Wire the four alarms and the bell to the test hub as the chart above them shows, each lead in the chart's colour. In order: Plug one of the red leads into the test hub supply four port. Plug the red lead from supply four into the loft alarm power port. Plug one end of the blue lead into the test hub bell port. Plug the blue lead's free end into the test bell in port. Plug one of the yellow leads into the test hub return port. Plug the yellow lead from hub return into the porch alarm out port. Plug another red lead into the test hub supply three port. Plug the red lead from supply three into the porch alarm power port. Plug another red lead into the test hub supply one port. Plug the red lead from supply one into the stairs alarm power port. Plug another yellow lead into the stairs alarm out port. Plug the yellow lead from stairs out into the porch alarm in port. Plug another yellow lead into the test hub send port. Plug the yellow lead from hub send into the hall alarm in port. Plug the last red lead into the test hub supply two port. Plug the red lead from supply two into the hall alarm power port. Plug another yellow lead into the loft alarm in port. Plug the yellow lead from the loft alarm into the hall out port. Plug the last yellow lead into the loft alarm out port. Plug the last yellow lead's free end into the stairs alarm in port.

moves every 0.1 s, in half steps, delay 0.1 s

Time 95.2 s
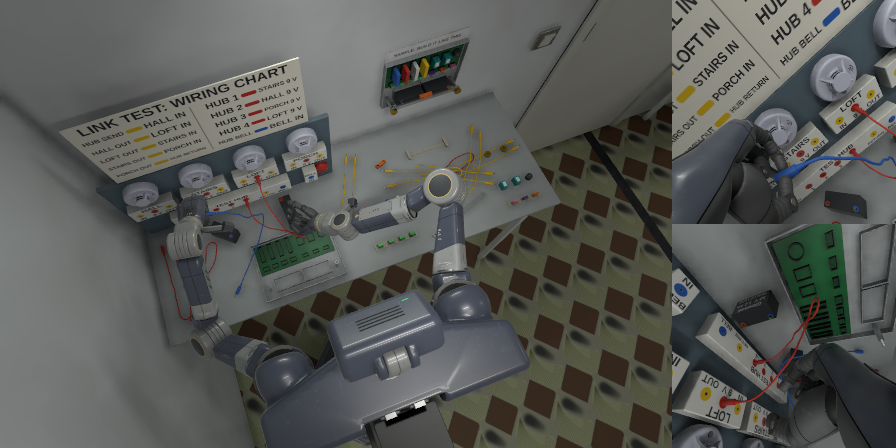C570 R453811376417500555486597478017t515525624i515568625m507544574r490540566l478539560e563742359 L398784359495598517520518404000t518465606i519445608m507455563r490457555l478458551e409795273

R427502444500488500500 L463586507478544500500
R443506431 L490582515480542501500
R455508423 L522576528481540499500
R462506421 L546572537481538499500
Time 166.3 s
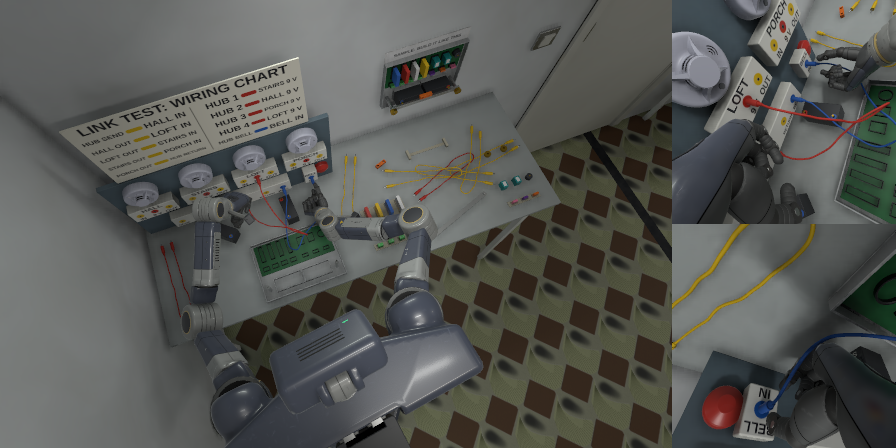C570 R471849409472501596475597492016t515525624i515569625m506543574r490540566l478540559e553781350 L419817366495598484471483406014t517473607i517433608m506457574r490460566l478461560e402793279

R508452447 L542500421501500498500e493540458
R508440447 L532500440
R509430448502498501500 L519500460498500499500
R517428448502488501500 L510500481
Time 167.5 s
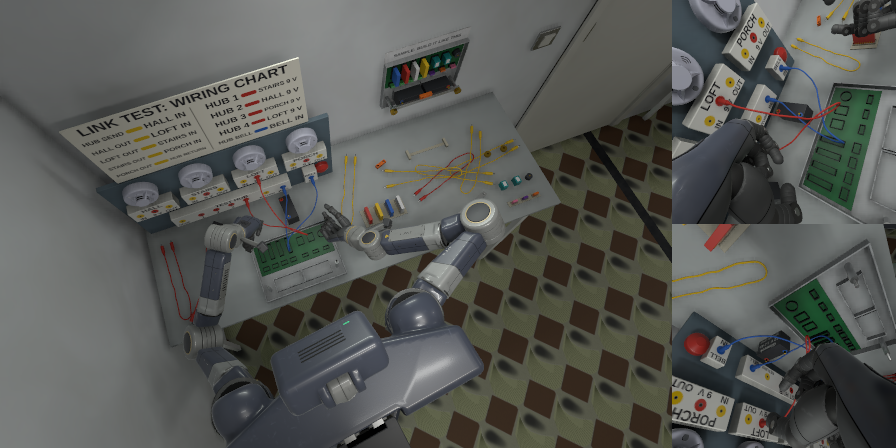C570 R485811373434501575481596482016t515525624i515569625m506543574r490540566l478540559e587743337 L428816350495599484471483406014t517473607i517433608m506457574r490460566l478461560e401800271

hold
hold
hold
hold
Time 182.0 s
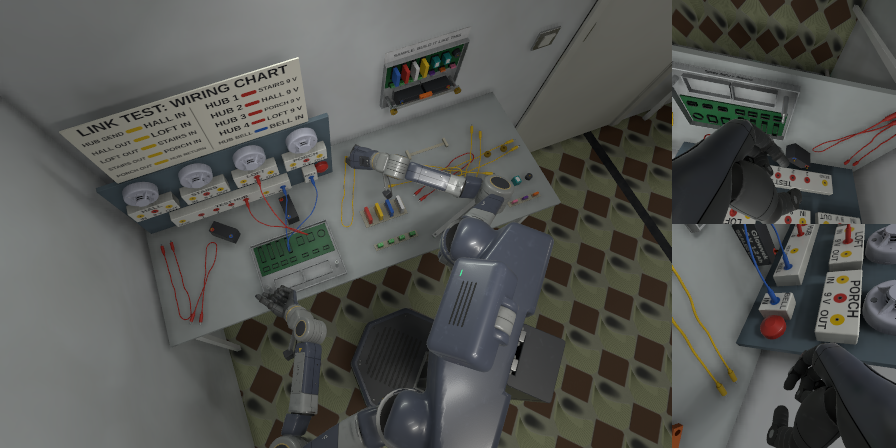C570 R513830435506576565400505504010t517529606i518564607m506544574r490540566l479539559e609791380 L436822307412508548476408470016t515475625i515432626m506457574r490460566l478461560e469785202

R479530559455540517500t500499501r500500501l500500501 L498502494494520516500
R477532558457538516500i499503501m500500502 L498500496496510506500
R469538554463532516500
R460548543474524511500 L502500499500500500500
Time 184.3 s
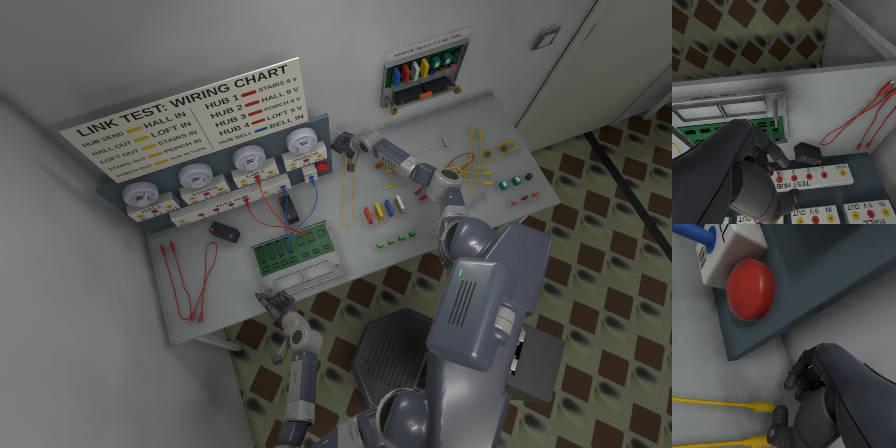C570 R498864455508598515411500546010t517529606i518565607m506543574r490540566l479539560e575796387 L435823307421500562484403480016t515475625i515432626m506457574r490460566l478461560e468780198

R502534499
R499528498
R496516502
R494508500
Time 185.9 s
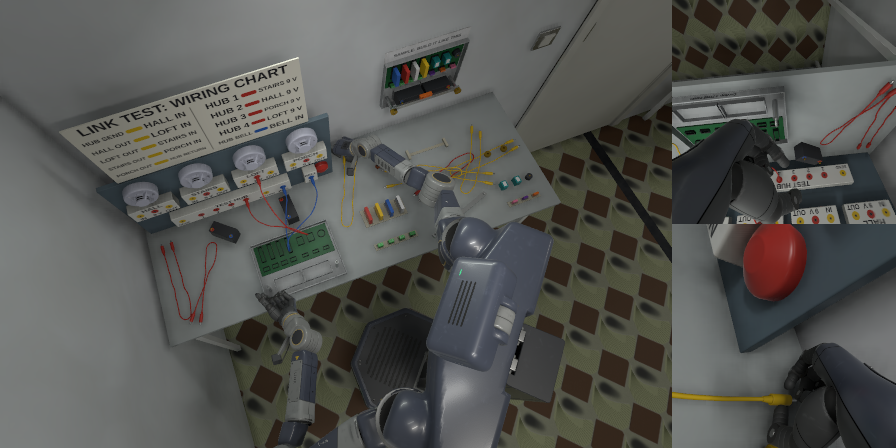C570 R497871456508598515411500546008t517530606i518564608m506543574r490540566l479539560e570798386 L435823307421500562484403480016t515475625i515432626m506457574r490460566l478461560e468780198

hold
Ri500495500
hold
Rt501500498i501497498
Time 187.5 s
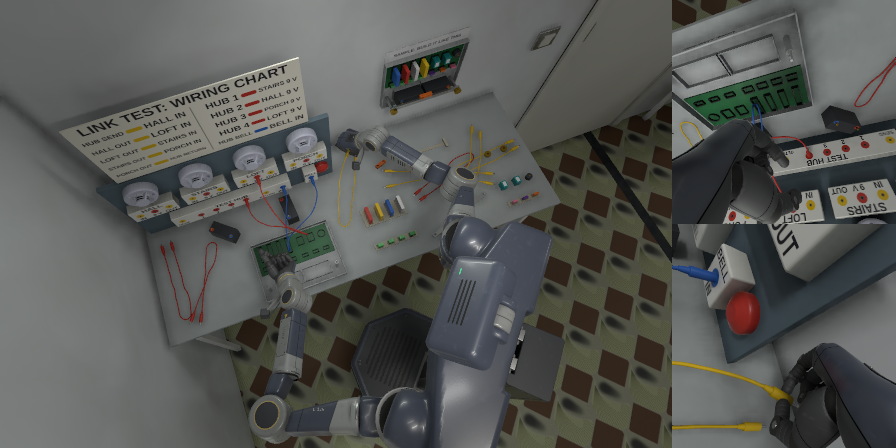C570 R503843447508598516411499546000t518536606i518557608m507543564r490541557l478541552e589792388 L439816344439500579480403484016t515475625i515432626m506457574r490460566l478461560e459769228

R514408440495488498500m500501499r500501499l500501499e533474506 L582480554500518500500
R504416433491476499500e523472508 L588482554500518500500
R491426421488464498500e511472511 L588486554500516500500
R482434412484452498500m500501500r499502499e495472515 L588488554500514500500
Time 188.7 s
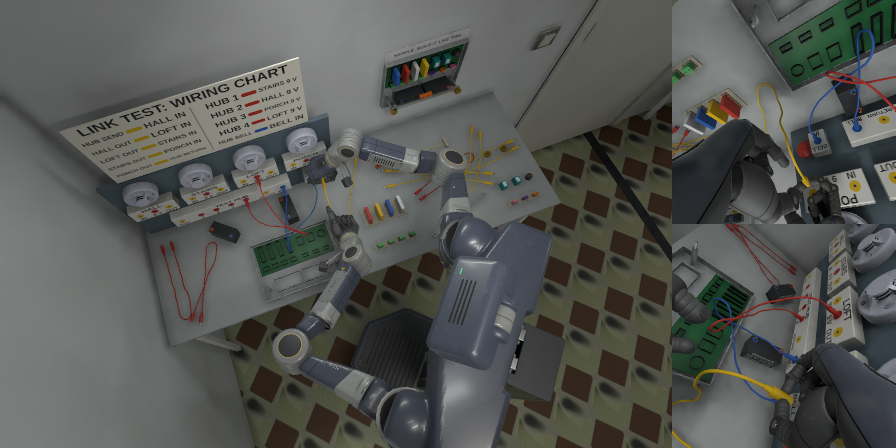C570 R475822401511599510402513482000t519536606i518557608m507545563r490543556l478542551e571780395 L489813374454500589477403489016t515475625i515432626m506457574r490460566l478461560e469772263

R431518451505488496500e423494493 L503498497
R453512466504492498500
R477504482502496499500
R494500492
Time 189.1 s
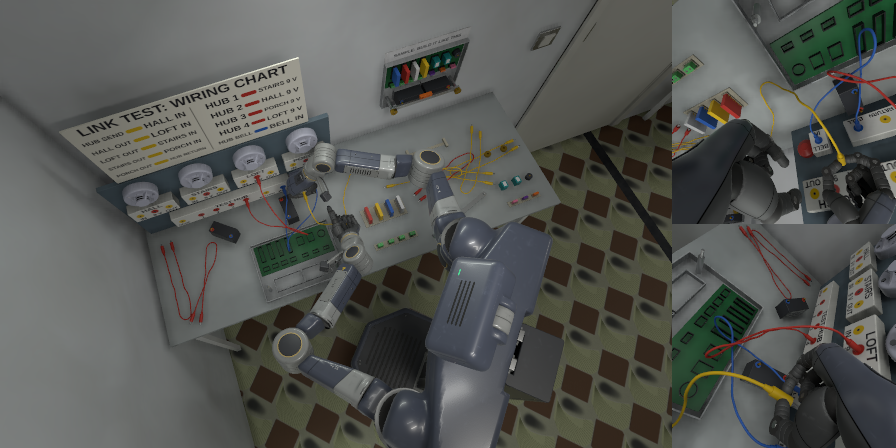C570 R464825394514598514404516476000t519536606i518557608m507545563r490543556l478542551e559778394 L489813374455500589477403488016t515475625i515432626m506457574r490460566l478461560e469772264

R501498497t499511495i503487490
hold
L500498496
hold
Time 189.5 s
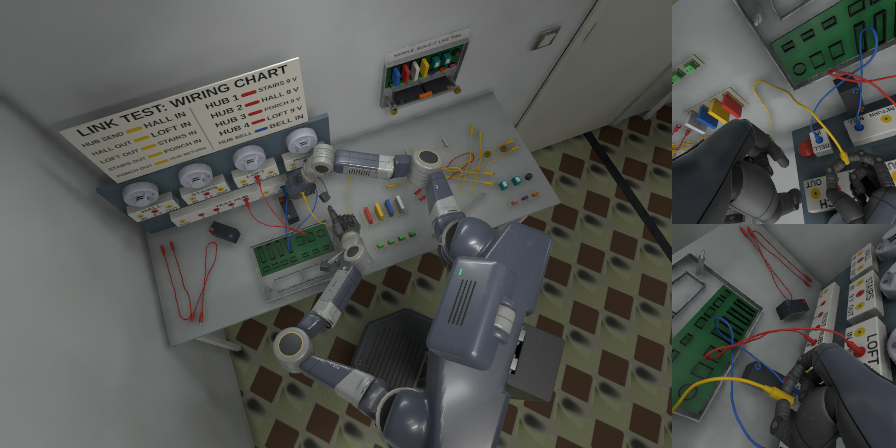C570 R464825394513598514404516476000t518536605i519557608m507545563r490543556l478542551e558779394 L489813374455500589477403489016t515475625i515432626m506457574r490460566l478461560e469772263

hold
L500498496
R501498497
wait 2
L493504503500494500500
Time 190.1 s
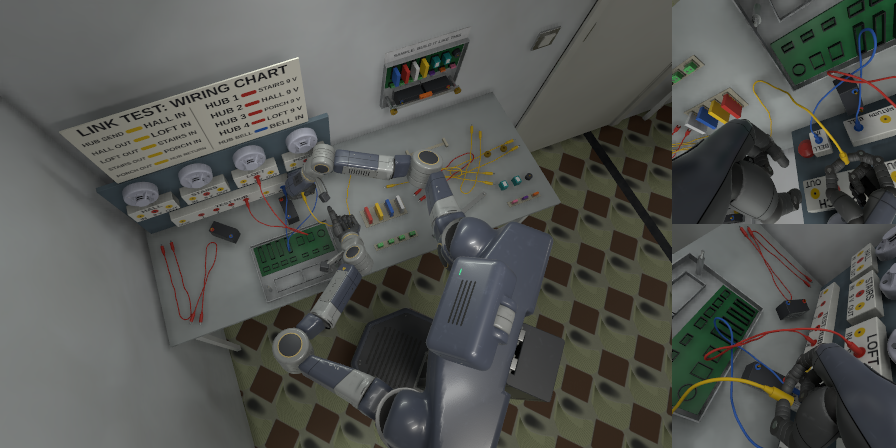C570 R464825394513598514404516476000t518536605i519557608m507545563r490543556l478542551e558779394 L489813374455500589477403489016t515475625i515432626m506457574r490460566l478461560e469772263

L481510512500488500500
L469520524501482497500
L458528533501476497500
L454530535499474498500
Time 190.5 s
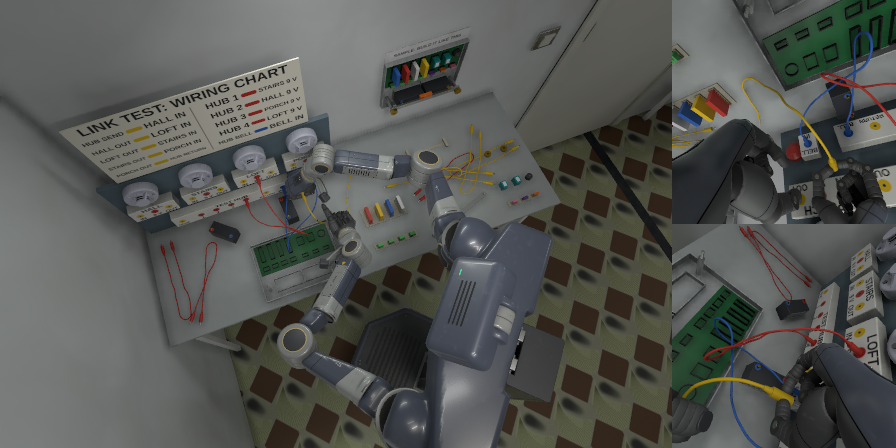C570 R464825394513598514404516476000t518536605i519557608m507545563r490543556l478542551e558779394 L481817379443501582477404485016t515475625i515432626m506457574r490460566l478461560e473775269

L453526528499476498500
L454520515500484500500
Rt501510496i503486490 L458514503500492500500
L467506503
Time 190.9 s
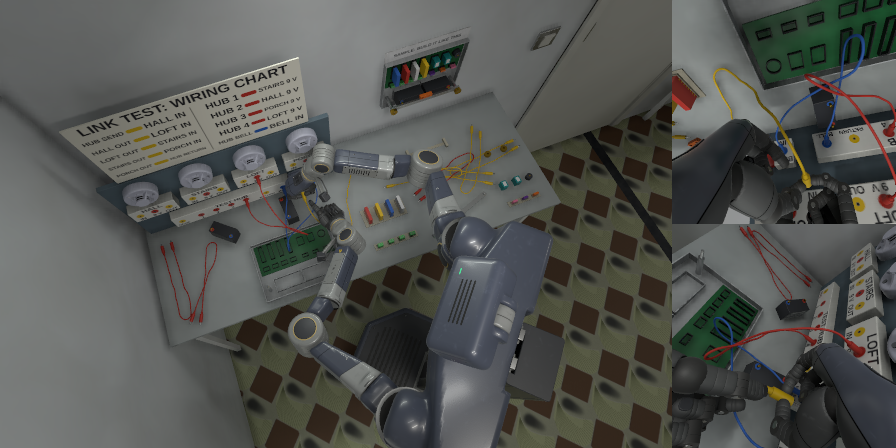C570 R464825394513598513404516476000t518536606i519557608m507545563r490543556l478542551e558779394 L472822384433501574479404483016t515475625i515432626m506457574r490460566l478461560e477777273

L475502508
L489498509
L497498508
hold
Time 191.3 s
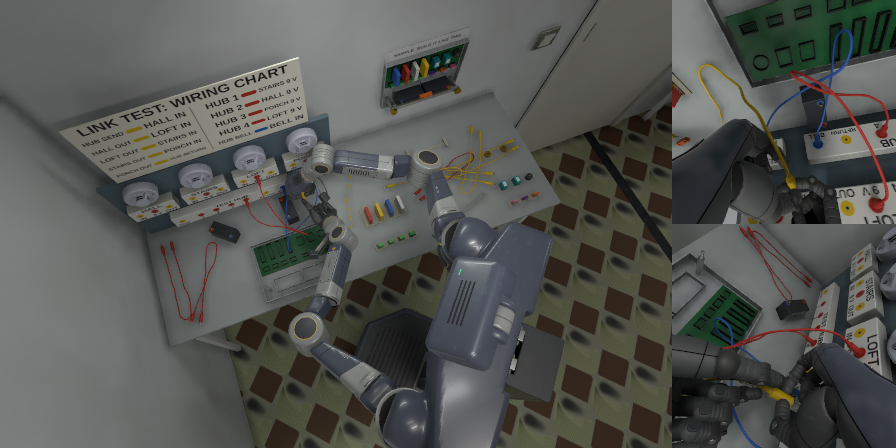C570 R464825394513598514404516476000t518536606i518557608m507545563r490543556l478542551e558779394 L467823386433502574479404483016t515475625i515432626m506457574r490460566l478461560e478777274

hold
hold
hold
Lt500494500i500507500
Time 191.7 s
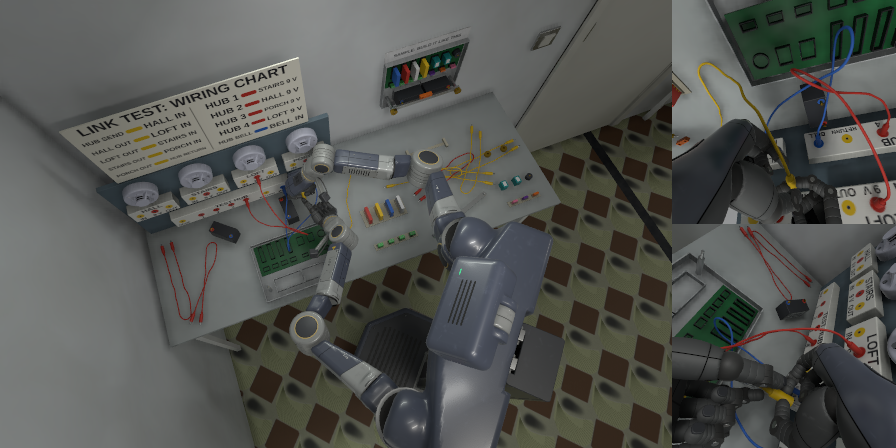C570 R464825394513598514404516476000t518536606i518557608m507545563r490543556l478542551e558779394 L467823386433502574479404483016t515475625i515432626m506457574r490460566l478461560e478777274

L502496495
Lt500494500i500507500
Lt500495500i501507500
Lt500495500i501507500
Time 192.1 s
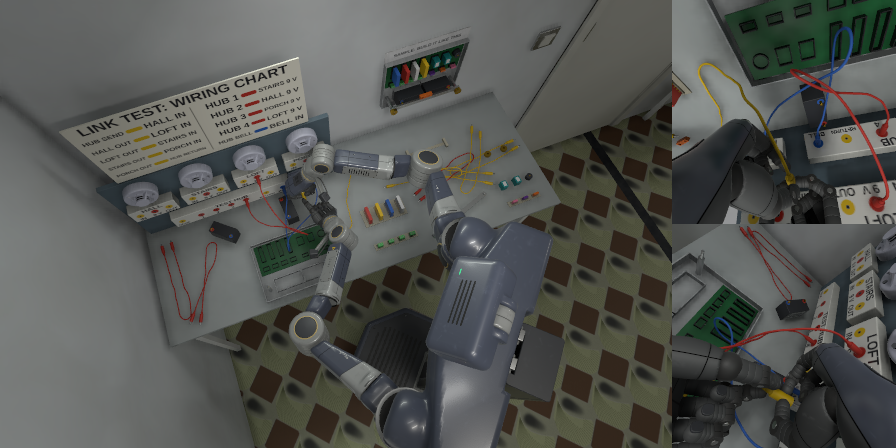C570 R464825394513598514404516476000t518536606i518557608m507545563r490543556l478542551e558779394 L467823386433502574479404483006t515469625i515439626m506457574r490460566l478461560e478777274

Lt500495500i501507500
Lt500495500i500502499
Lt500495500i500501499
Lt500495500
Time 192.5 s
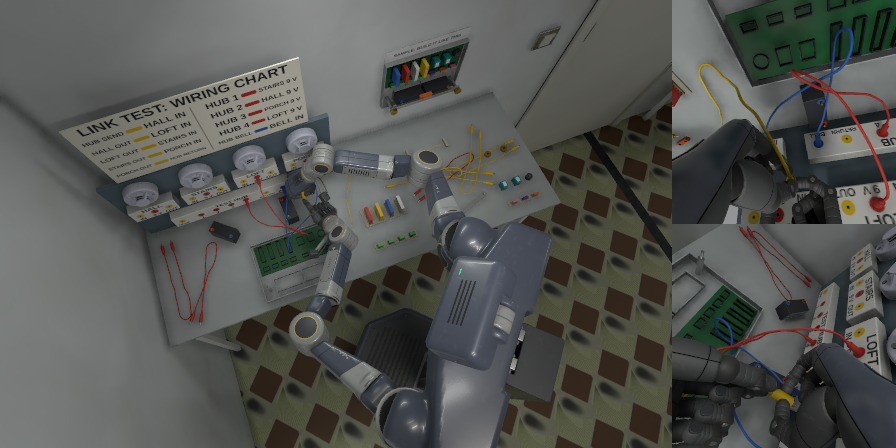C570 R464825394513598513404516476000t518536606i518557608m507545563r490543556l478542551e558778394 L467823386433502574479404483000t515462625i516443626m506457574r490460566l478461560e478777274

hold
Lt500496498i501507498m500500499l501500499
Lt501491497i502513497m500500497r500500497l501500497
Rt500507497i503489492
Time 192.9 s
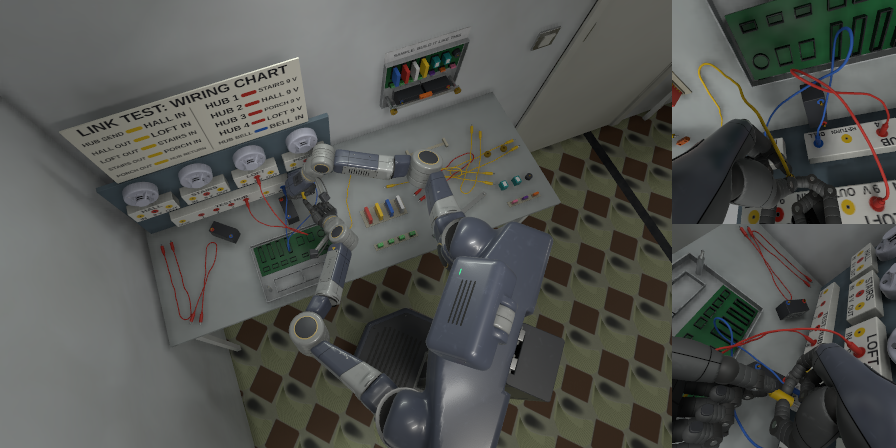C570 R464825394513598513404516476000t518536606i518557608m507545563r490543556l478542551e558779394 L467823386433502574479404483000t515461624i516443626m506457573r490460565l479461559e478777274

Rt500503499i501496498 Lm500500497r500500497
Rt500499500i500501500 Lm500500497r500500497l500500498
Rt500498500i500502500 Lt501490497i502511496m500500497l501500498
Rt500496501i500503500 Lm500500497r500500497l501499498
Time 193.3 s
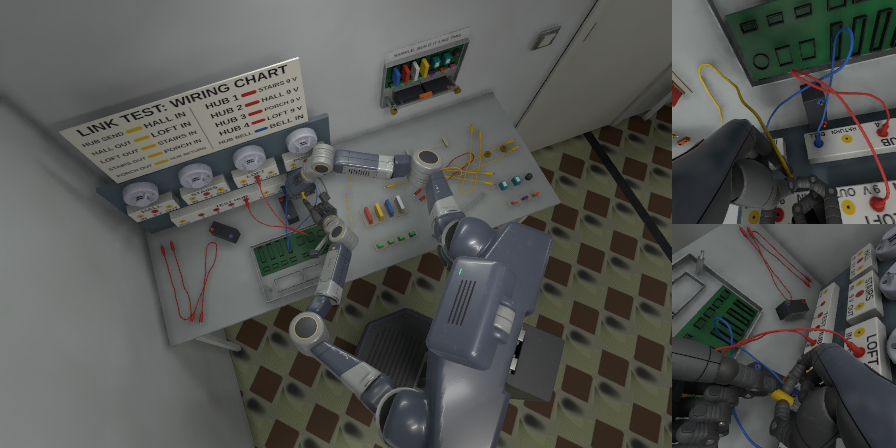C570 R464825394513598513404516476002t518535606i518558608m507545563r490543556l478542551e558778394 L467823386433502574479404483000t515461625i516444626m506456570r490460562l479461556e478777274

Rt500495501i499504500 Li502511496m500500497r500500497l500499498
Rt500492502i499509500m500499505r500498504l500498504
Rt499495501m500499506r500499504l500499503 Lm500500497r500499498l500500498
Rt499498499i499504499m500500506r500498507l501498506
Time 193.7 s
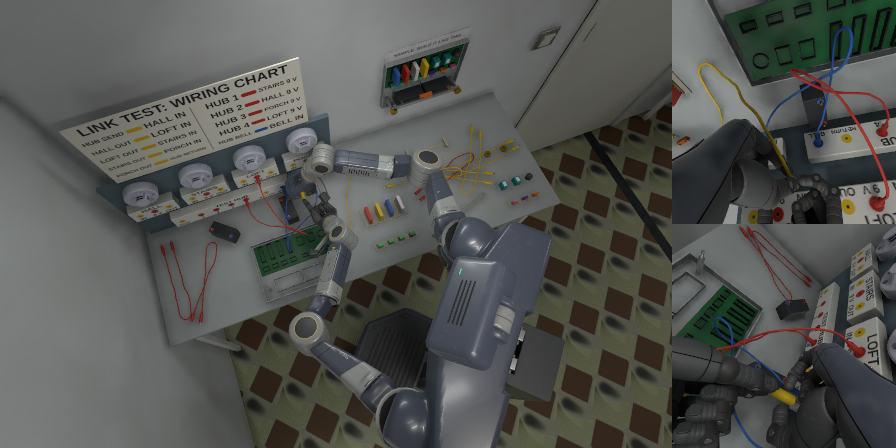C570 R464825394513598514404516476012t518528607i518565608m507544565r490542558l478540553e558779394 L467823386433502574479404483000t515461625i516444626m506456566r490460559l479460554e478777274

Ri500501500m500500506r500500504
Rt500500499m500499505r500500504l500500503 Lm500499498r499499499l500499499
R500492500r500500502l500500502
R499484507m500500502r500500502
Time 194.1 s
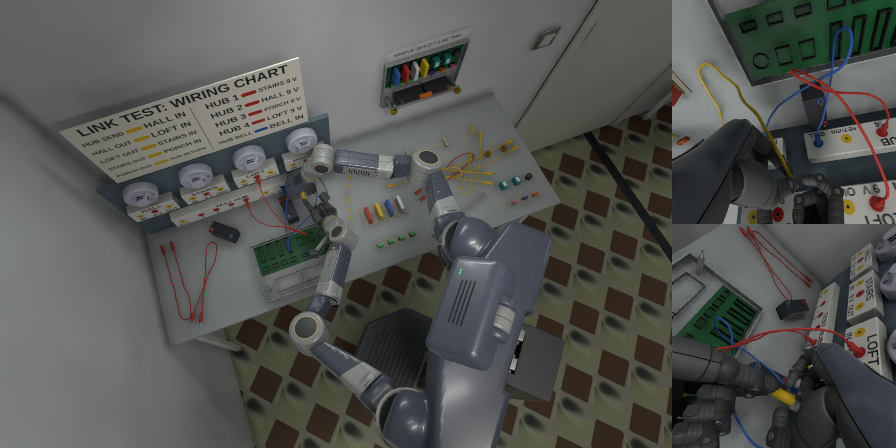C570 R464825394513598514404516476013t517527606i517567608m507544573r490541563l478539558e558779394 L467823386433502574479404483000t515461625i516444626m506456564r490459557l478459552e478777274

R496470517 Lr500498499
R498458527r500499501l501500501
R517462530503502501500r500499501
R542476528503506501500
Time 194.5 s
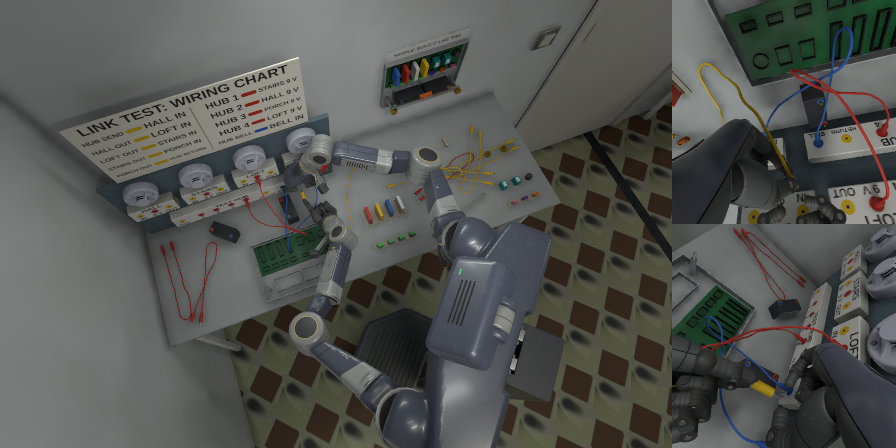C570 R464817400513598514404516477014t517527606i517567608m507544574r490540565l479539559e558775395 L467823386433502574479404483000t515461625i516444626m506455563r490457556l478459552e478777274

R572498526502510504500e569510508
R593518526502512504500e594524501
R605528523502514504500e603534491
R604530521502514504500e601538481
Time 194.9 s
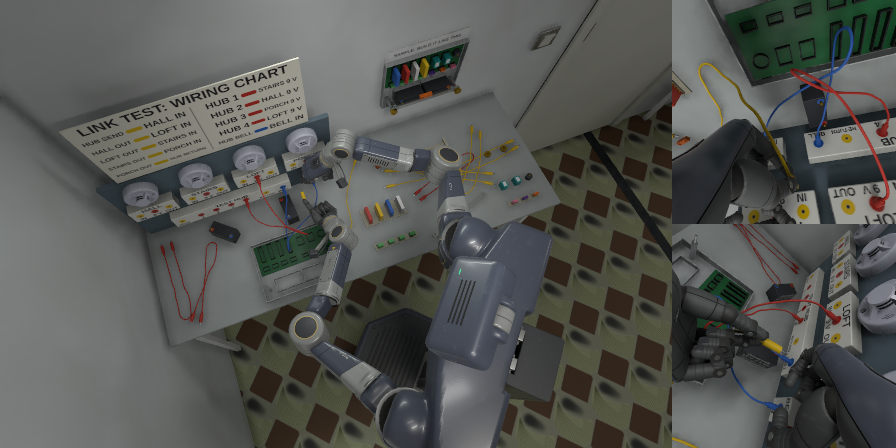C570 R483820406511598514402513486014t517527606i517567608m507544574r490540566l479539559e578780395 L467823386433502574479404483000t515461625i516444626m506455563r490457556l478459552e478777274

R602530520502514504500e599534473
R602530520502514504500
R601530523502514504500
R592530528502514504500
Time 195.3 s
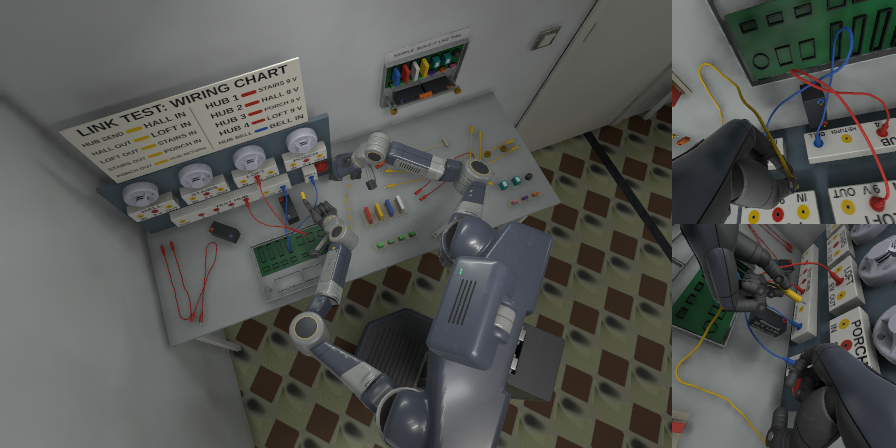C570 R505827412509599515401510497014t517527606i517567608m507544574r490540566l479539559e600788387 L467823386433502574479404483000t515461625i516444626m506455563r490457556l478459552e478777274

R566532544503514503500
R535536563503516503500e515512485
R506540580502516506500e484504504
R485540593502518506500
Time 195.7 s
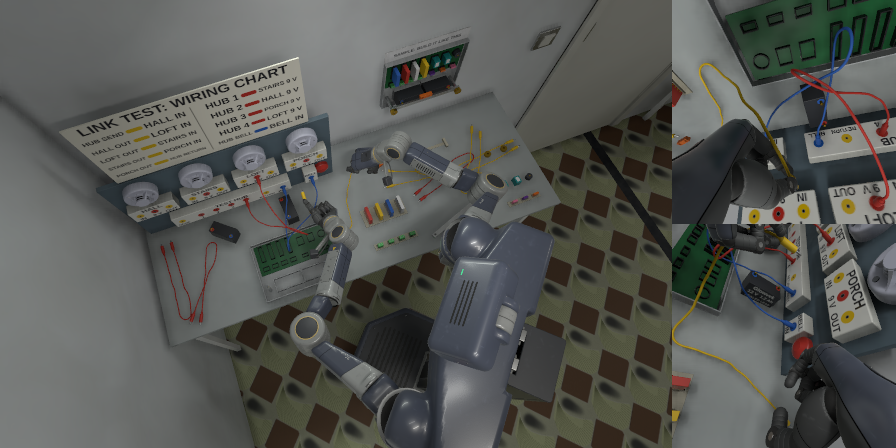C570 R515834423508599515400507507014t517527606i517567608m507544574r490540566l479539559e606792382 L467823386433502574479404483000t515461625i516444626m506455563r490457556l478459552e478777274

R478538596504518505500
R479538594505518507500
R480542587505518507500
R482546575504514505500
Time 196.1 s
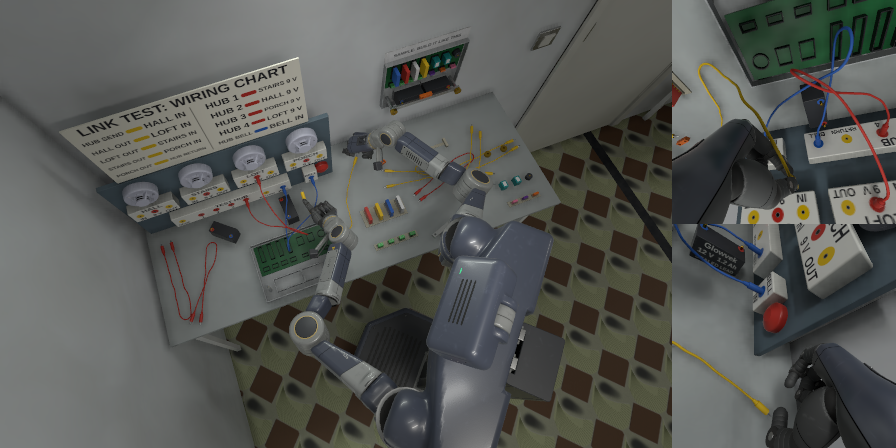C570 R510845447506599516403502522014t517527606i517567608m507544574r490540566l479539559e593793386 L467823386433502574479404483000t515461625i516444626m506455563r490457556l478459552e478777274

R488552549503510503500
R493556525e466512501
R497546508e478510499
R499528498
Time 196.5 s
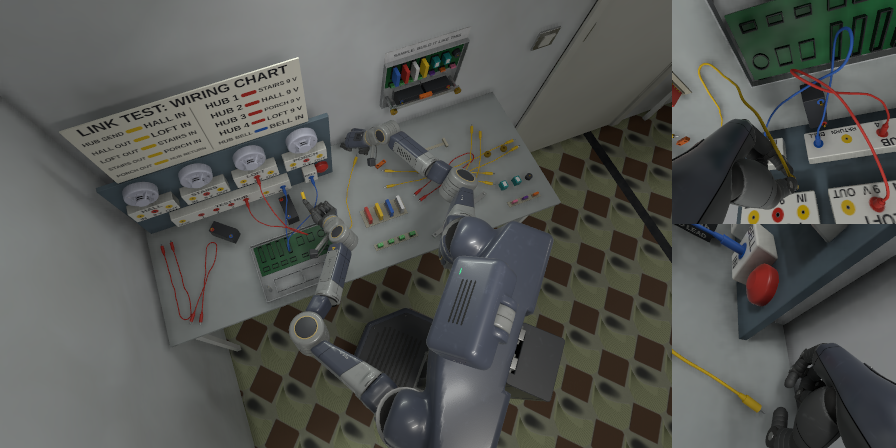C570 R508857455505598517404501527014t517527606i517567608m507544574r490540566l479539559e585795387 L467823386433502574479404483000t515461625i516444626m506455563r490457556l478459552e478777274

R500512496
hold
hold
hold
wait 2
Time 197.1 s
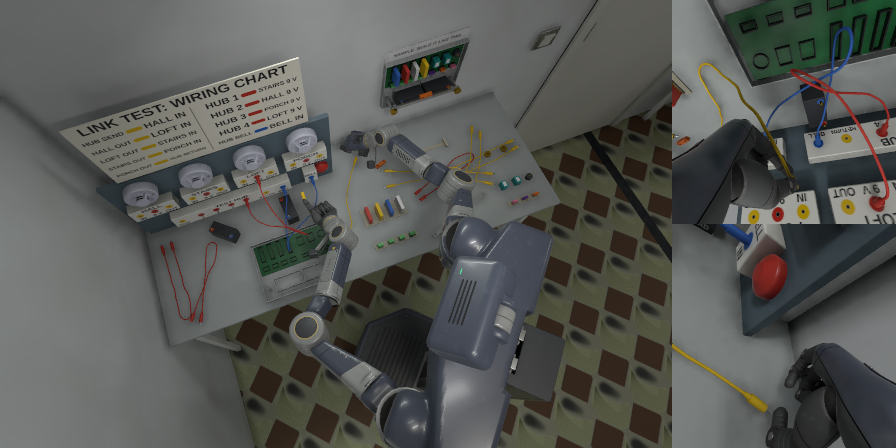C570 R508859455505598517404500527014t517527606i517567608m507544574r490540566l479539559e585796387 L467823386433502574479404483000t515461625i516444626m506455563r490457556l478459552e478777274

R501496497
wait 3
R501506497501502502500
R501516497
R502528495
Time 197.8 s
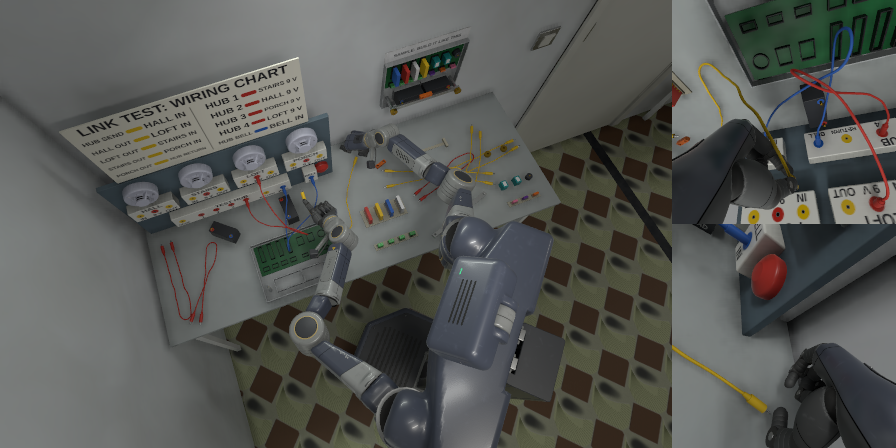C570 R508859455505598517404500527014t517527606i517567608m507544574r490540566l479539559e585796386 L467823386433502574479404483000t515461625i516444626m506455563r490457556l478459552e478777274

R502536495
R503538497
R501532497
R500522496500500500500
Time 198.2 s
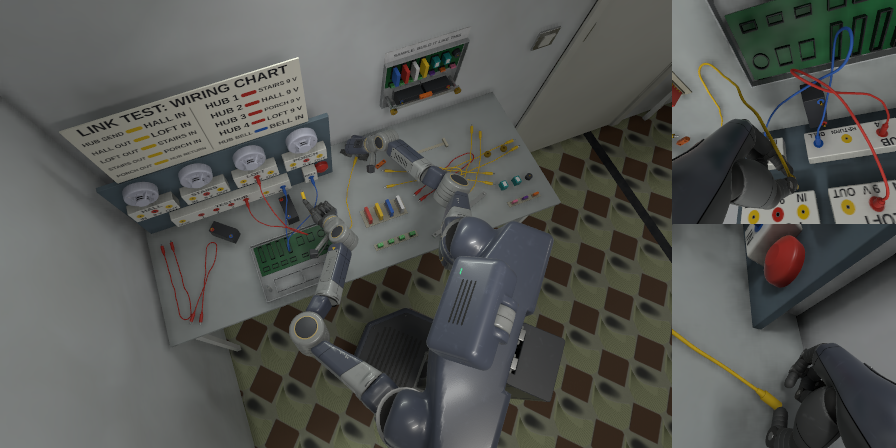C570 R508868455505598517404500527014t517527606i517567608m507544574r490540566l479539559e581800385 L467823386433502574479404483000t515461625i516444626m506455563r490457556l478459552e478777274

R503512497
hold
hold
hold
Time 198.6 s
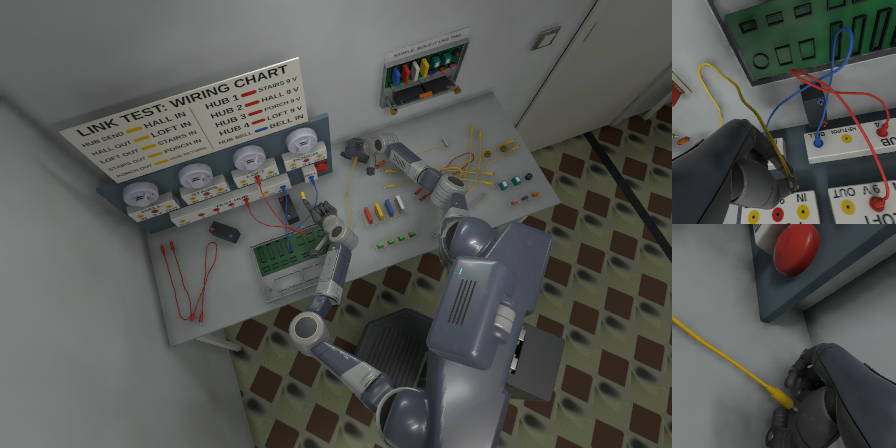C570 R508871454505598517404500528014t517527606i517567608m507544574r490540566l479539559e580800384 L467823386433502574479404483000t515461625i516444626m506455563r490457556l478459552e478777274

Rt500505500i500495500
hold
Ri500495500
Ri501495500
Rt500501500i501495500
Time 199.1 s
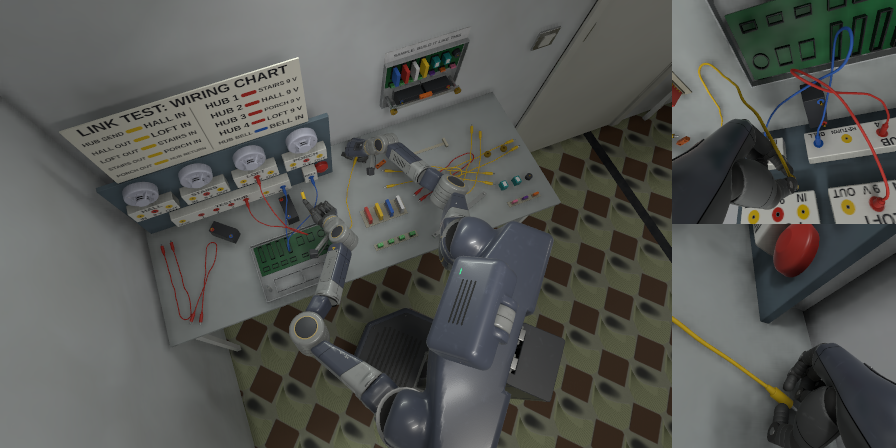C570 R508871455505598517404500527006t517532606i518562608m507544574r490540566l479539559e580800384 L467823386433502574479404483000t515461625i516444626m506455563r490457556l478459552e478777274

Rt500501500i501495500
Rt500503500i500495500
Rt500504500i500495500
Rt500499500i500499499
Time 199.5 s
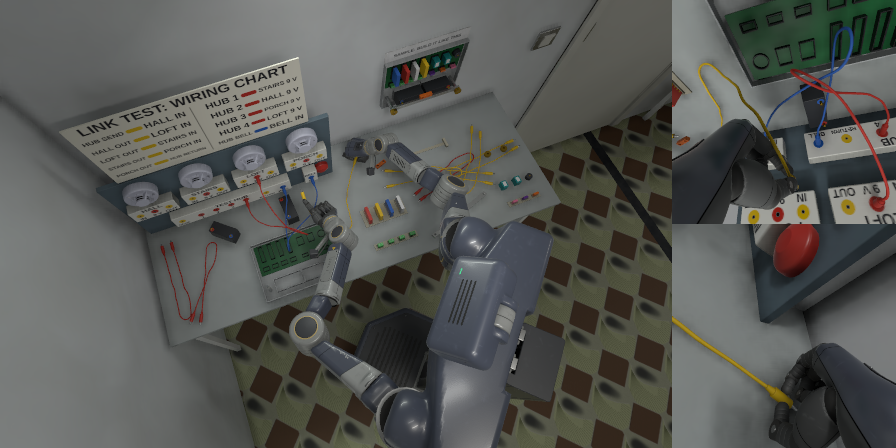C570 R508871455505598517404500527002t517534607i518556609m507544574r490540566l479539559e580800384 L467823386433502574479404483000t515461625i516444626m506455563r490457556l478459552e478777274

Rt501504497i501495496m500500499r500500499l500500499
Rt501509495i502491494m500500497r500500497l500500497
Rt502513493i503488493
R500496496m500500497r500500497
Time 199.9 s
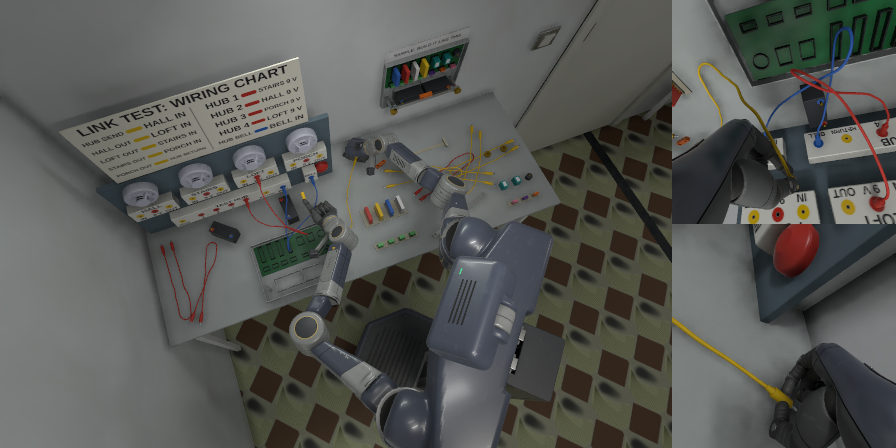C570 R508871455505598517404500527001t518534606i519556608m507544572r490540563l479539557e580800384 L467823386433502574479404483000t515461625i516444626m506455563r490457556l478459552e478777274

R500490496t501513493i503487492m500500497r500500497l501501498
R500478496m500500497l501501498
R502460495m500500497r500500497l501501498
R503444488m500500497r500501497l500500498e526482511 L502494495
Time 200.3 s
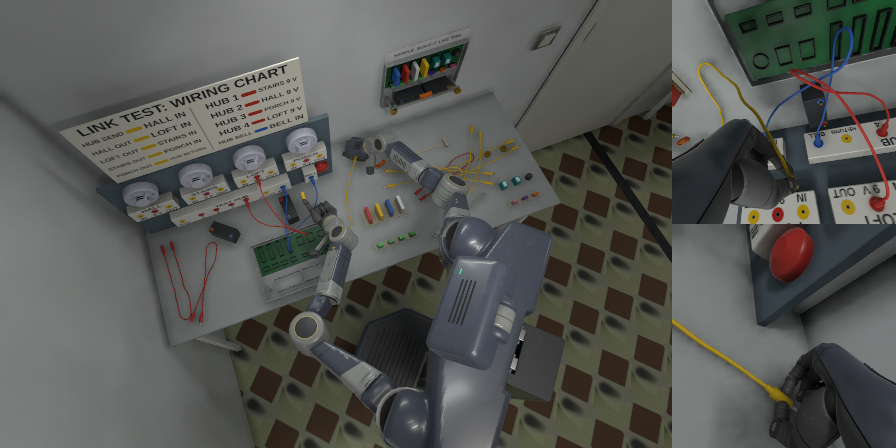C570 R508867454505598517404500527001t518534606i519556608m507544568r490540560l479540555e582799385 L467823386433502574479404483000t515461625i516444626m506455563r490457556l478459552e478777274

R503430481e533478510 L501486493
R504420472m500500497r500501498l500500498e537478506 L497470488
R506412463e541478504 L495454483
R508408451m500500497r500501498l500501498e542478502 L494444481
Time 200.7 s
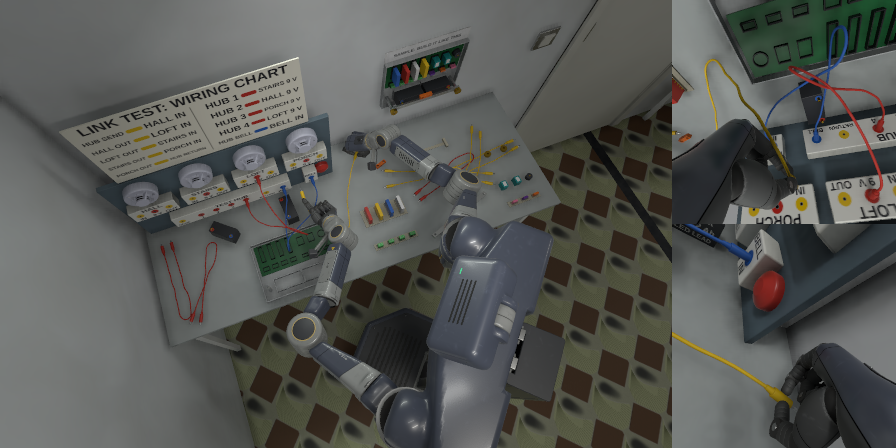C570 R508852450504598517404499528001t518534606i519556608m507544565r490541558l479540553e589796386 L467818385433502574479404483000t515461625i516444626m506455563r490457556l478459552e477776273

R507408445e539478501 L494438481
R506410441e533476501 L493436479
R500416433498500501500m500501499r499501499l500501499e527478502 L493436479
R495420426e520478502 L492438477
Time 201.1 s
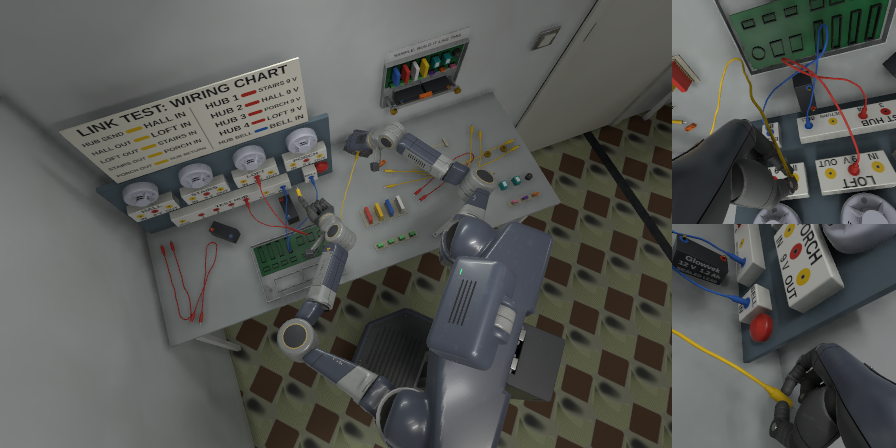C570 R509830436504598518404499528001t518534606i519556608m507544563r490542556l478541551e601790385 L465803380433502574479404483000t515461625i516444626m506455563r490457556l478459552e471768268

R493424422e513478505 L491442473
R487422423e503474512 L485452459
R478422427e490466522 L476468438500498500500
R467420433 L468480420502496499500e467490433
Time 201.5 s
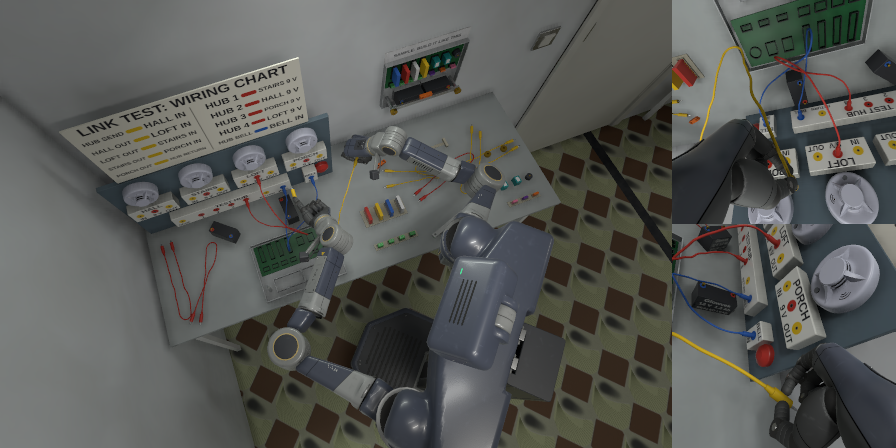C570 R507816422504598517404499528001t518534606i519556608m507545562r489542556l478542551e603786386 L462794373433502574479404483000t515461625i516444626m506455563r490457556l478459552e467763263

R462418440 L464490409501494502500e468494420
R456428438497496499500 L461496403501494502500e472498414
R451446431497492497500 L463498403500494500500e477498410
R445464426497488497500 L463496403500494500500e483498409
